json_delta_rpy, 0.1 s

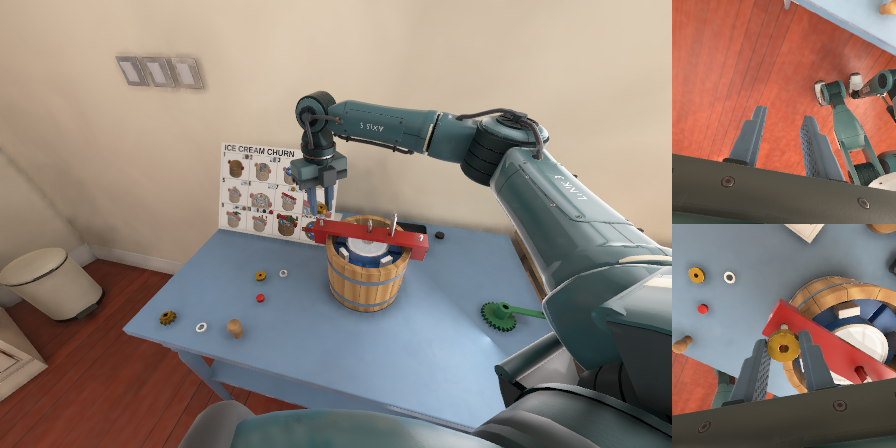R 547 -181 239, 0 1 -100, 14 -99 -1, 28. L 387 331 331, 0 0 -100, -44 -90 0, 34. Base. Head -23 39. Camera 108 -34 562, 72 -30 -63, -39 -92 0

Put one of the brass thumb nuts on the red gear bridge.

{"right": {"position": {"x": -0.7, "y": 0.6, "z": -7.5}, "grip": 0.16}}
